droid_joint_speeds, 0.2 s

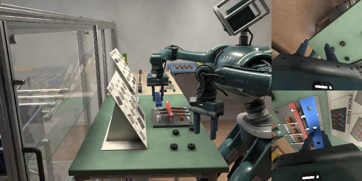R joints 97 32 -93 105 -83 89 -16, 426 -93 120, -1 1 -100, 100 -1 -1, 31. L joints 82 97 -73 128 96 -97 -110, 297 402 133, 0 0 -100, 62 -79 0, 56. Torso joints 369. Base. Camera 505 1224 493, 3 -97 -24, -100 -2 -4

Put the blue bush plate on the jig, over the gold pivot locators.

[-0.09, -0.13, -0.09, -0.06, -0.10, -0.11, 0.04, 1.00, 0.00, 0.00, 0.00, 0.00, 0.00, 0.00, 0.00, 0.49, -0.001, 0.000, 0.000, 0.00]
